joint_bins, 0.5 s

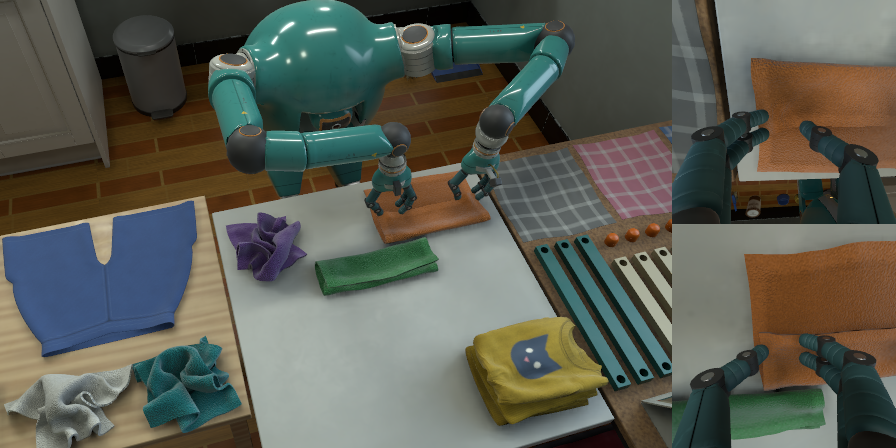R joints 135 37 -85 102 104 -78 3, 428 66 822, -1 7 -100, 1 100 7, 33, tips 0 -26 145, 12 24 146, -12 25 146. L joints 122 95 -83 125 -75 80 -34, 434 264 823, -1 -8 -100, 0 -100 8, 33, tips 0 26 145, 12 -25 146, -12 -24 147. Torso joints 304. Base. Camera 1299 -354 1993, -58 19 -79, 28 96 2

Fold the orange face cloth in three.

128 129 128 129 128 128 129 67 128 128 128 128 128 128 128 128 128 128 129 129 128 129 129 127 68 128 128 128 128 128 128 128 128 128 128 128 128 128
